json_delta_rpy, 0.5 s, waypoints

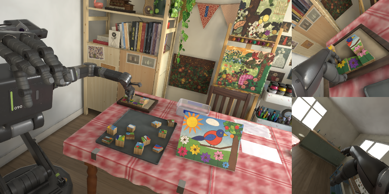R 750 -243 551, 63 8 -77, 76 15 63, 96, tips 15 -12 123, 21 106 124, 4 106 125, -13 107 122, -28 104 102. L 225 681 48, 0 0 -100, 33 -94 0, 31, tips 15 -15 124, 15 -79 126, 7 -44 74, -10 -40 64, -22 -40 57. Base. Camera 1067 -408 702, -50 77 -41, 80 58 12

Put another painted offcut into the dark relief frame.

{"right": {"position": {"x": -0.1, "y": -0.2, "z": 0.1}, "rotation": {"roll": -0.1, "pitch": 0.0, "yaw": 0.0}, "thumb": {"thumb_x": -0.1, "thumb_y": 0.1, "thumb_z": 0.0}, "index": {"index_x": 0.0, "index_y": -0.1, "index_z": 0.0}, "middle": {"middle_x": 0.0, "middle_y": -0.1, "middle_z": 0.0}, "ring": {"ring_x": 0.0, "ring_y": -0.1, "ring_z": 0.0}, "little": {"little_x": 0.0, "little_y": -0.1, "little_z": 0.0}}, "left": {"position": {"x": 40.5, "y": -49.5, "z": 31.4}, "rotation": {"roll": -0.2, "pitch": -0.3, "yaw": -10.2}, "grip": 0.37, "thumb": {"thumb_x": 0.0, "thumb_y": 3.0, "thumb_z": 0.0}, "index": {"index_x": 0.0, "index_y": -3.0, "index_z": 0.0}, "middle": {"middle_x": 0.0, "middle_y": 0.0, "middle_z": 0.5}, "ring": {"ring_x": 0.0, "ring_y": -0.2, "ring_z": 0.8}, "little": {"little_x": 0.5, "little_y": 0.9, "little_z": 1.4}}, "base": {"forward": 0.0, "left": -0.1, "turn_left": 0.0}}
